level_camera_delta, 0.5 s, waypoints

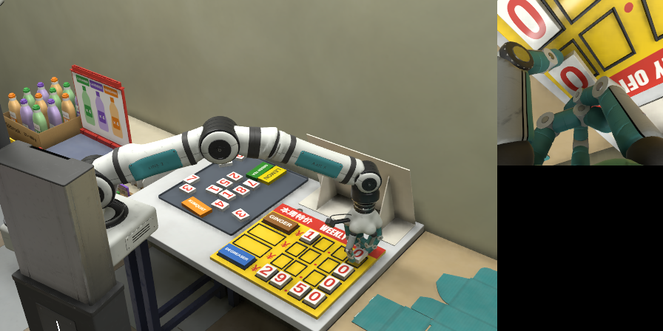R 284 1132 1365, 0 100 0, 66 0 75, 44, tips 0 -43 147, -14 4 118, 12 20 147, -12 20 147, 20 7 91. Base. Camera 1173, -2 52 85, 100 4 0

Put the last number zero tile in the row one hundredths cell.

R500509501500500500485t500506499i497502496m499493498r500493498l500499502 B500499500
